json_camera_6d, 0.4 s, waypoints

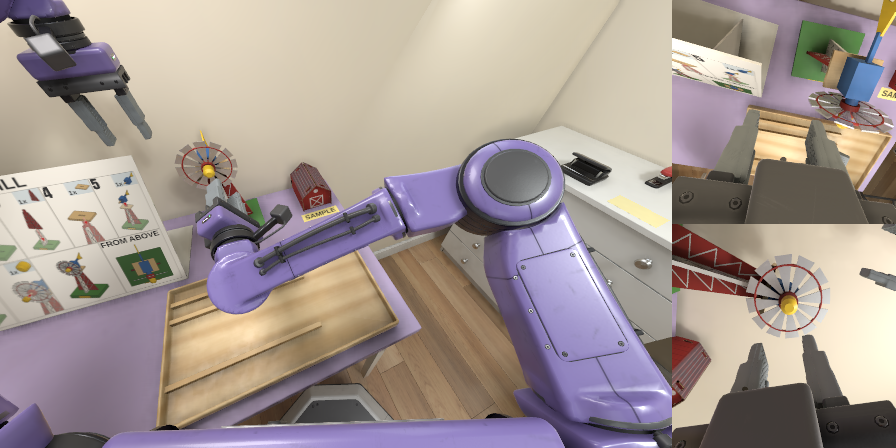R -217 -58 437, -43 -67 61, -44 -44 -79, 36. L -376 -163 402, 0 66 75, 91 -32 28, 47. Base. Camera 515, 0 -67 -74
{"right": {"position": [-0.217, -0.058, 0.437], "rotation": [-0.791, 0.603, 0.106, -0.439, -0.437, -0.785], "gripper": 0.036}, "left": {"position": [-0.376, -0.163, 0.402], "rotation": [-0.422, -0.679, 0.600, 0.907, -0.319, 0.276], "gripper": 0.047}, "base": [0.000, 0.000, 0.000]}

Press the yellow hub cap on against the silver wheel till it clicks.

{"right": {"position": [-0.217, -0.058, 0.438], "rotation": [-0.791, 0.603, 0.106, -0.439, -0.438, -0.785], "gripper": 0.036}, "left": {"position": [-0.380, -0.161, 0.397], "rotation": [-0.422, -0.676, 0.604, 0.907, -0.317, 0.279], "gripper": 0.047}, "base": [0.000, 0.000, 0.000]}
